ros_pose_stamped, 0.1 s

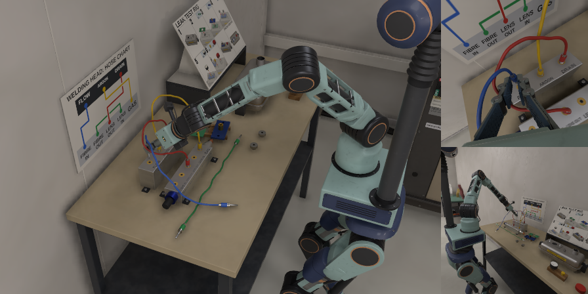R 667 170 161, 69 -15 -71, -28 -96 -7, 14. Base. Camera -36 1266 1204, 30 -72 -63, -92 -39 0
pose: {position: {x: 0.6668, y: 0.1699, z: 0.1609}, orientation: {x: 0.914, y: -0.146, z: 0.379, w: 0.022}}
gripper: {position: 0.0136}
base: {forward: 0.0000, left: 0.0000, turn_left: 0.000}

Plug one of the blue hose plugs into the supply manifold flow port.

pose: {position: {x: 0.6655, y: 0.1704, z: 0.1499}, orientation: {x: 0.912, y: -0.150, z: 0.382, w: 0.021}}
gripper: {position: 0.0000}
